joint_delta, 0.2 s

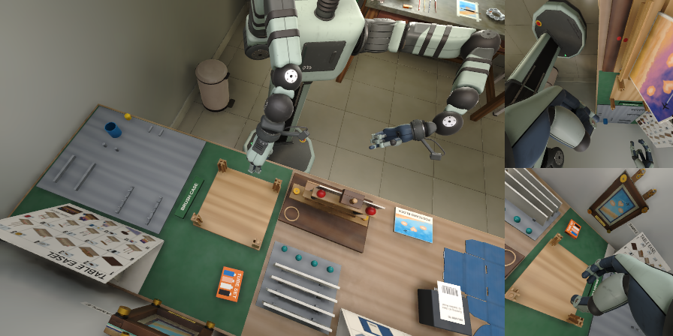R joints 160 0 5 110 23 -30 31, 492 -246 305, -17 12 -98, 73 -65 -21, 31, tips 13 19 104, 20 62 105, 5 63 105, -8 34 55. L joints 118 58 63 106 31 -50 108, 468 112 306, 27 -96 -6, 53 10 84, 0, tips 18 -37 68, 14 -40 105, 5 -37 63, -8 -34 56. Torso joints 764. Base. Camera 806 -331 962, -41 7 -91, 11 99 3

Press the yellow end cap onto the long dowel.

R504530431542481556470506t499496500i500502500m500502500r500500501 Lt500500500i500500500m500500500r500500501 B500500500
